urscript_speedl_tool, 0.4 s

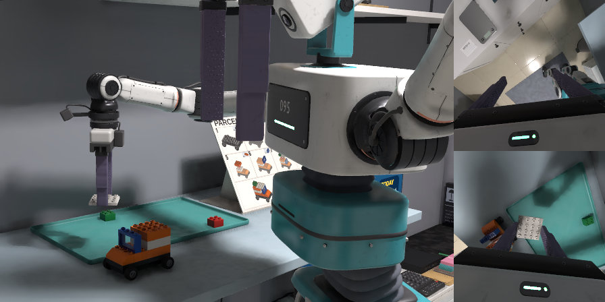R -278 374 1384, -1 100 0, -6 0 100, 63. L 4 79 606, 0 100 0, -27 0 96, 128. Base. Camera 507, 0 18 98, 100 -2 0

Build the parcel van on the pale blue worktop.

speedl(in_tool([-0.134, -0.197, -0.012, 0.00, 0.00, -1.24]), a=5) # right
rq_move(150) # right
speedl(in_tool([0.000, 0.000, 0.000, 0.00, 0.00, 0.00]), a=5) # left
rq_move(0) # left
set_base([0.000, 0.000, 0.000])
